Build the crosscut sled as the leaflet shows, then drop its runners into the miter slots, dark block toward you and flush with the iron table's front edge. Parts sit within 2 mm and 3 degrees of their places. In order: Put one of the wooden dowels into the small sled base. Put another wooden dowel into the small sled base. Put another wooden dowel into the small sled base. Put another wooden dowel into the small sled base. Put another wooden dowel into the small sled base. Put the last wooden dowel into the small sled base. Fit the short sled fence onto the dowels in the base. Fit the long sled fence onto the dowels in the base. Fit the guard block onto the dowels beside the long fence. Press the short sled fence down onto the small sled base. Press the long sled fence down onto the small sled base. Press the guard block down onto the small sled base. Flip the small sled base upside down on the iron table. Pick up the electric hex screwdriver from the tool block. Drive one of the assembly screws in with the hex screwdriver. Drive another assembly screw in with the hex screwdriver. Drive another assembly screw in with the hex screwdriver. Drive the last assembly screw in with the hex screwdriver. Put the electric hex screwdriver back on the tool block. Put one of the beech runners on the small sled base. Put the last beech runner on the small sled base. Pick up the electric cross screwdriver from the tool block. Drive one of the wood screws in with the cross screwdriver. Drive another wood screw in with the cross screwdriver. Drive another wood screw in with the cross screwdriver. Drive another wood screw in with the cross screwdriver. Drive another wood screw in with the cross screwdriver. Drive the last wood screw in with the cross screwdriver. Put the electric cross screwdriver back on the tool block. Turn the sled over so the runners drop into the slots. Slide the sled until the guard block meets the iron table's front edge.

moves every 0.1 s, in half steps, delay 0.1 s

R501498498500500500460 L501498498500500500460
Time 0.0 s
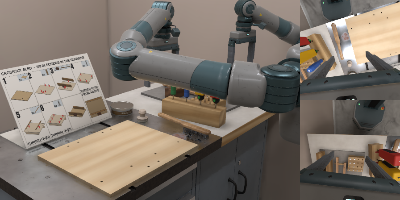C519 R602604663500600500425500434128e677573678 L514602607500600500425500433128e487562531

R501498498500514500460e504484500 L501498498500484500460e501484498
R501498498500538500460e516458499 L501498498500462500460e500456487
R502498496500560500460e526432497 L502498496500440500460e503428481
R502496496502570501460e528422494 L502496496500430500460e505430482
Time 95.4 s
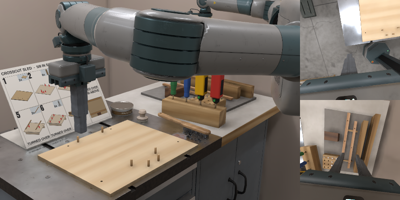C519 R570602726500600498570501572046e638540676 L461591464500600500566500575000e509524394

R522538567504500500500
R509542531
R501530507
hold
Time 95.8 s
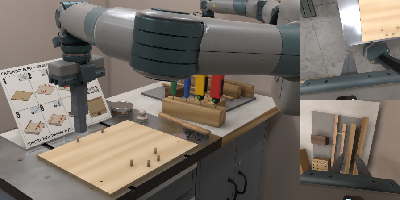C519 R575609741500600499570501572046e632540678 L461591464500600500566500575000e509525394

hold
hold
hold
hold
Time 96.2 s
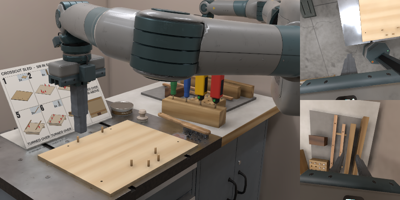C519 R575611741500600500570500572046e632540678 L461591464500600500566500575000e509525394

hold
R498496495
hold
hold
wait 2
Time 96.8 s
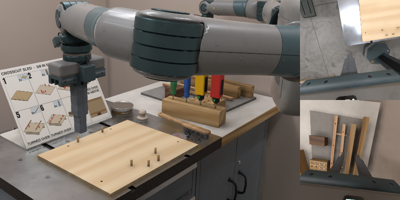C519 R575611741500600500570500572046e632540678 L461591464500600500566500575000e509525394

R514530485500500500503
R527562473
R536586464
R535586466
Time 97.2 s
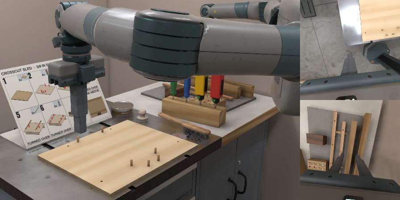C519 R577618739501600500570500572049e634540677 L461591464500600500566500575000e509525394

R523574476
R512558486
R504534493
R502516496
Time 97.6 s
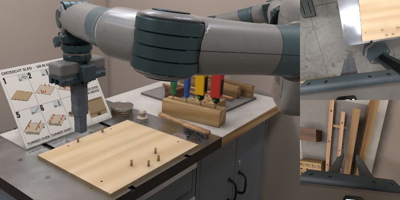C519 R581631735500600500570500572049e639541676 L461591464500600500566500575000e509525394

R501518498
R504532497
R502544496
R502546496
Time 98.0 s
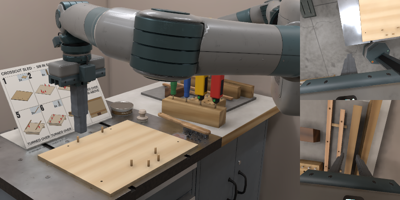C519 R581636735500600500570500572049e637541677 L461591464500600500566500575000e509525394

R501532498
hold
hold
hold
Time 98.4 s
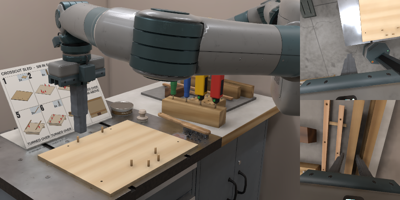C519 R581641735500600500570500572049e635542677 L461591464500600500566500575000e509525394

hold
hold
R501498498500500500460
R501498498500500500460
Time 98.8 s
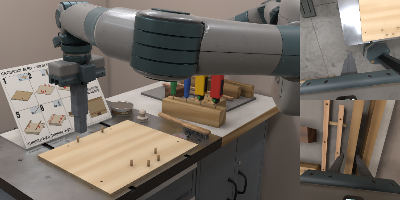C519 R581641735500600500570500572043e635542677 L461591464500600500566500575000e509525394

R501496498500500500471
hold
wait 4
R502462496
R502426496e525500495 Le496500503
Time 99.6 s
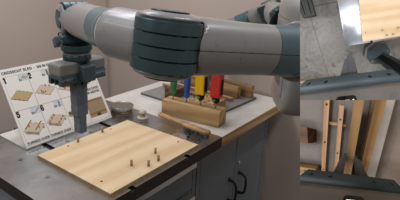C519 R581641735500600500570500572029e635542677 L461591464500600500566500575000e509525394

R502396496
R496382491501498503500
R477378466502488501500
R452378435500478500500
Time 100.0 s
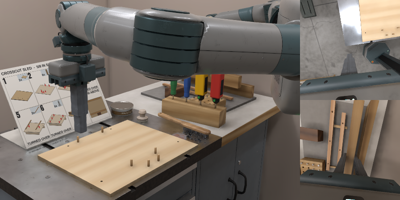C519 R580625735500600500569500572029e640541676 L461591464500600500566500575000e509524393

R431378414500470500500
R424376406500468500500
R425378404499466502500
R426380402497468501500
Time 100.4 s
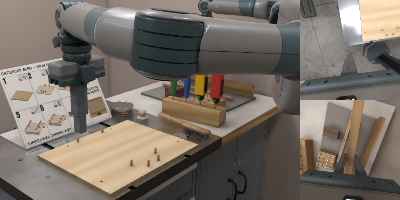C519 R569605721500600501556499583029e642540675 L461591464500600500566500575000e509524394

R422388398497470501500
R414400392498470499500
R406426381500466500500
R398450373500462500500
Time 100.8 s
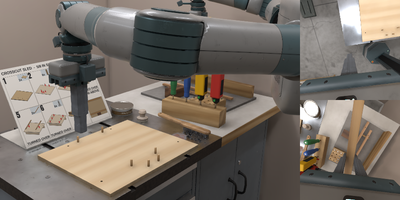C519 R556586704500600500540500592029e636538677 L461591464500600500566500575000e509524394

R397474367500460500500
R396488365497462501500
R396494365497464501500
R396496365497466501500e391484499 Le499502502
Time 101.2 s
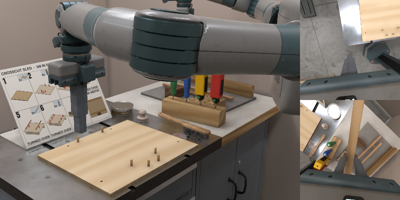C519 R538582682500600501519499598029e622536679 L461591464500600500566500575000e509524394

R394496364499466502500e380482493
R396494365500466500500e377478487
R396494365500466500500
R397494366500468500500
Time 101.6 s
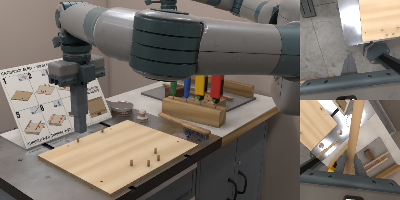C519 R519582659500600500498500600029e603534678 L461591464500600500566500575000e509524394

R397496366499468502500
R397496366499466502500
R397496367499466502500e362488446
R398498368499464502500e362484435
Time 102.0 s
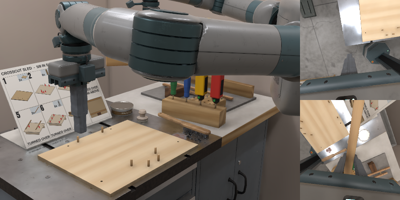C519 R501583637500600500479500598029e580531672 L461591464500600500566500575000e509524394

R406508376499466502500
R414522385500466500500
R422538401499472502500
R432556412499476502500
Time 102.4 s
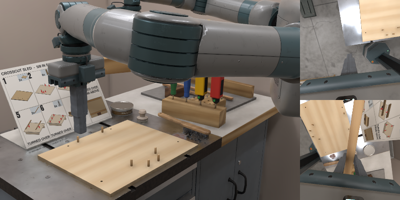C519 R484585615501600500459500591029e558530661 L461591464500600500566500575000e509525394

R440572423499478502500
R445578427500476500500
R446584430500476500500
R446584430501476503500
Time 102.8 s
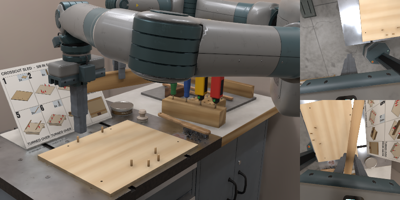C519 R473598602501600500446501584029e545535651 L461591464500600500566500575000e509525393

R447586431501476503500
R447584433501476503500
R448586434500476500500
R447584435499476502500
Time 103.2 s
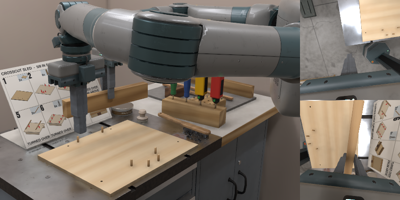C519 R463614589500600500434500575029e534543640 L461591464500600500566500575000e509525393

R455578444499478502500
R466568456501484503500e466534443
R481554475501490503500
R493542492
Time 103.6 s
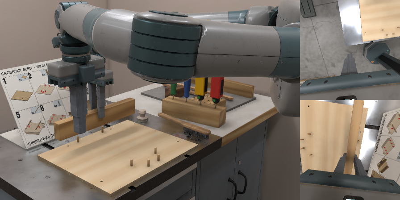C519 R455628579501600500425500567029e526550629 L461591464500600500566500575000e509525393

R500524500
hold
hold
hold
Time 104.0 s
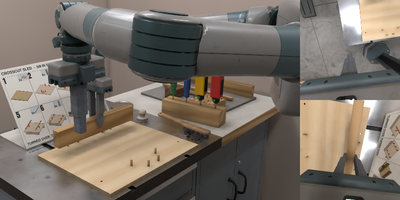C519 R455633579500600500425500566029e525553627 L461591464500600500566500575000e509524393

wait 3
R504496504
R506496505
hold
hold
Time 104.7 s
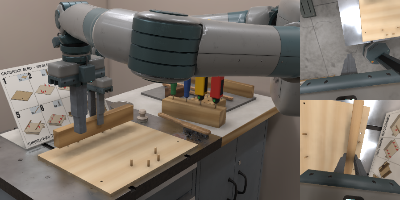C519 R455633579500600500425500566029e525553627 L461591464500600500566500575000e509524393

hold
R488494514
R475496528
R462496539
R462496539
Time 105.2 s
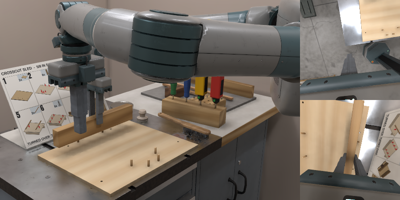C519 R453633581500600500425500566029e525553626 L461591464500600500566500575000e509524393

R475496528500500500500
hold
R501500503
R502504501
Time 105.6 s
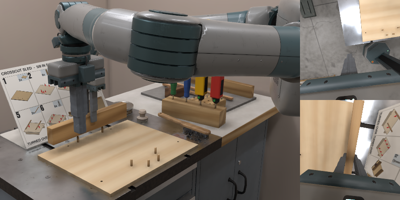C519 R448633586500600500424501566029e524553624 L461592464500600500566500575000e509524393

R504510502
R502512501
R504514502
R503512499
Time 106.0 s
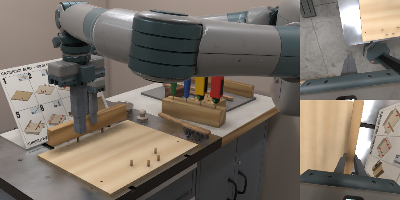C519 R448635586500600500424500566029e524554624 L461591464500600500566500575000e509524393

R504512500
R504512502
hold
hold
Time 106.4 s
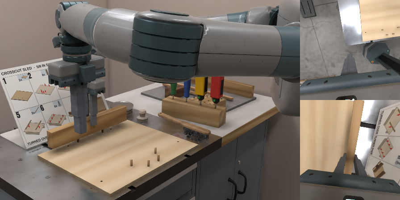C519 R448636586500600500425500566029e524555623 L461591464500600500566500575000e509524393

hold
hold
R504504502
R504500502500500500521
hold
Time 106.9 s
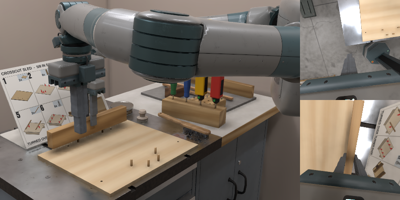C519 R448637586500600500425500566029e524555623 L461591464500600500566500575000e509525393

hold
hold
R504492500
R504474502
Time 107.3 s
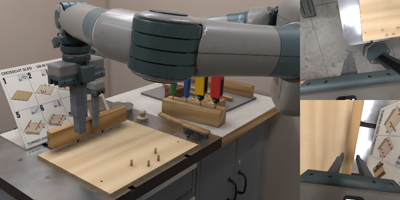C519 R448637586500600500425500566050e524555623 L461591464500600500566500575000e509525393

R504454502
R504438502
R504434502500500500496
R510436507500502500500
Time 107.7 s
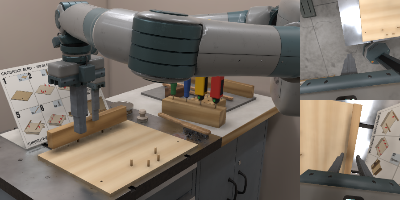C519 R448629586500600500425500566050e524552625 L461591464500600500566500575000e509524393

R520446519500506500500
R546460555500514500500
R576474590500524500500
R598482617498532499500
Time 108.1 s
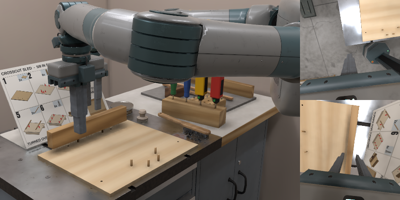C519 R452621591500600500428500570046e526547629 L461592464500600500566500575000e509525393

R606484623498534499500
R606486623498534499500
R603486619501534498500
R603486619501534498500e607486585
